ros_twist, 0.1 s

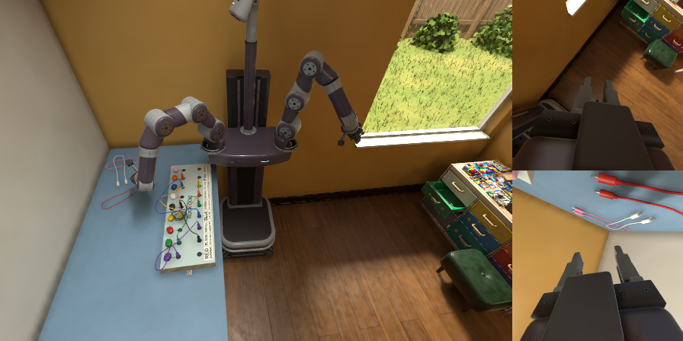R 133 -552 140, -82 -39 -43, 56 -70 -44, 60. L 112 530 281, -30 55 -78, 87 50 1, 25. Base. Camera 1066 -114 1043, -70 11 -70, 10 99 5

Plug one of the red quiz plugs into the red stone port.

right_twist: {linear: {x: -0.032, y: -0.022, z: -0.029}, angular: {x: -0.53, y: -0.22, z: -1.27}}
right_gripper: {position: 0.060}
left_twist: {linear: {x: 0.000, y: 0.000, z: 0.000}, angular: {x: 0.00, y: 0.00, z: 0.00}}
left_gripper: {position: 0.025}
cmd_vel: {linear: {x: 0.000, y: 0.000}, angular: {z: 0.00}}
